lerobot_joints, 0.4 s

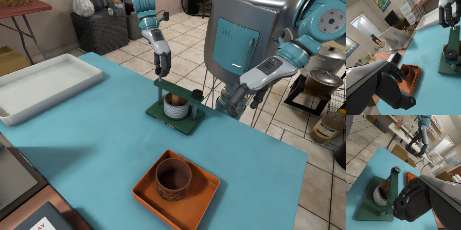R joints 109 36 -103 106 105 -44 -18, 473 -41 174, 0 0 -100, 14 99 0, 29, tips 15 22 124, 21 66 126, 4 67 125. L joints 139 80 -123 139 69 -62 51, 435 278 217, 0 0 -100, -97 23 0, 52, tips 15 -13 125, 21 -80 125, 4 -81 125. Torso joints 228. Base. Camera 806 447 517, -46 -56 -69, -80 59 6
{"right_j1.pos": 109.4, "right_j2.pos": 35.6, "right_j3.pos": -103.3, "right_j4.pos": 106.0, "right_j5.pos": 105.2, "right_j6.pos": -44.1, "right_j7.pos": -18.3, "right_grip.pos": 31, "right_thumb_x.pos": 14.9, "right_thumb_y.pos": 22.0, "right_thumb_z.pos": 124.4, "right_index_x.pos": 21.2, "right_index_y.pos": 66.2, "right_index_z.pos": 125.9, "right_middle_x.pos": 3.6, "right_middle_y.pos": 66.8, "right_middle_z.pos": 125.2, "left_j1.pos": 138.9, "left_j2.pos": 80.0, "left_j3.pos": -123.5, "left_j4.pos": 138.7, "left_j5.pos": 69.0, "left_j6.pos": -62.2, "left_j7.pos": 50.6, "left_grip.pos": 55, "left_thumb_x.pos": 15.2, "left_thumb_y.pos": -13.2, "left_thumb_z.pos": 124.5, "left_index_x.pos": 21.3, "left_index_y.pos": -80.4, "left_index_z.pos": 125.4, "left_middle_x.pos": 4.0, "left_middle_y.pos": -80.8, "left_middle_z.pos": 125.4, "t1.pos": 228.3, "forward.pos": 0.0, "left.pos": 0.0, "turn_left.pos": 0.0}

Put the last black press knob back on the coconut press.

{"right_j1.pos": 108.7, "right_j2.pos": 35.6, "right_j3.pos": -103.4, "right_j4.pos": 105.9, "right_j5.pos": 104.6, "right_j6.pos": -43.8, "right_j7.pos": -18.7, "right_grip.pos": 16, "right_thumb_x.pos": 16.9, "right_thumb_y.pos": 42.6, "right_thumb_z.pos": 118.7, "right_index_x.pos": 20.4, "right_index_y.pos": 51.4, "right_index_z.pos": 121.6, "right_middle_x.pos": 4.0, "right_middle_y.pos": 60.2, "right_middle_z.pos": 123.1, "left_j1.pos": 138.9, "left_j2.pos": 80.1, "left_j3.pos": -123.5, "left_j4.pos": 138.7, "left_j5.pos": 69.0, "left_j6.pos": -62.2, "left_j7.pos": 50.6, "left_grip.pos": 55, "left_thumb_x.pos": 15.7, "left_thumb_y.pos": -13.2, "left_thumb_z.pos": 124.5, "left_index_x.pos": 21.2, "left_index_y.pos": -80.6, "left_index_z.pos": 125.5, "left_middle_x.pos": 4.0, "left_middle_y.pos": -80.8, "left_middle_z.pos": 125.5, "t1.pos": 228.3, "forward.pos": 0.0, "left.pos": 0.0, "turn_left.pos": 0.0}
